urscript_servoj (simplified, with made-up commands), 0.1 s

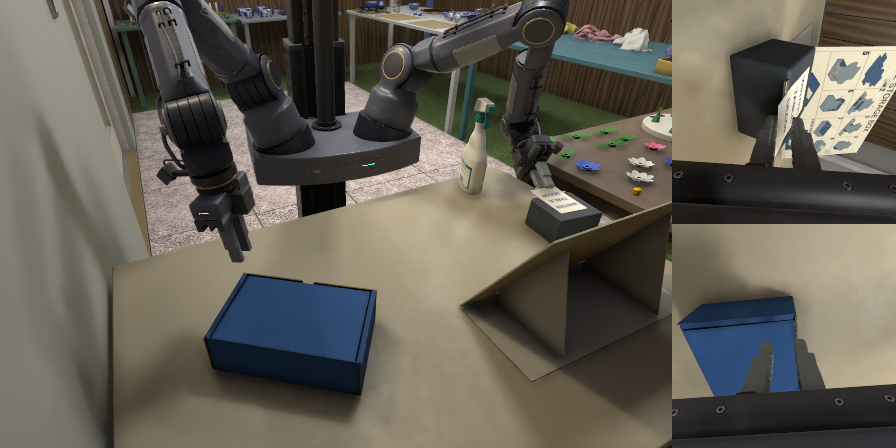R joints 21 37 16 87 -26 54 -57, 528 -291 769, 6 13 -99, -88 47 0, 21. L joints 27 55 -50 118 -65 -93 -73, 400 432 705, 91 -21 -36, 37 1 93, 14. Torso joints 371. Base. Camera 1107 -272 1186, -81 21 -55, 26 96 -2
right: servoj([0.3725, 0.6435, 0.2709, 1.5159, -0.4618, 0.9469, -0.9966])
right: rq_move(205)
left: servoj([0.4673, 0.9566, -0.8737, 2.0548, -1.1345, -1.6296, -1.2704])
left: rq_move(222)
set_torso([0.371])
set_base([0.000, 0.000, 0.0000])

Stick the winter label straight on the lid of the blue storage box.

left: servoj([0.4673, 0.9552, -0.8750, 2.0548, -1.1363, -1.6289, -1.2690])
left: rq_move(236)
set_base([0.000, 0.000, 0.0003])
